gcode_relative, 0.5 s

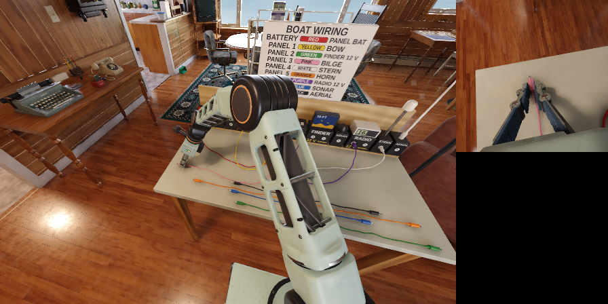R 457 492 25, -4 43 -90, 100 9 0, 13. Base. Camera -2 155 637, 68 17 -72, 24 -97 0

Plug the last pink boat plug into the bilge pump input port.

G91 G1 X21.2 Y-7.0 Z33.6 A0.0 B0.0 C-8.5 S7.9
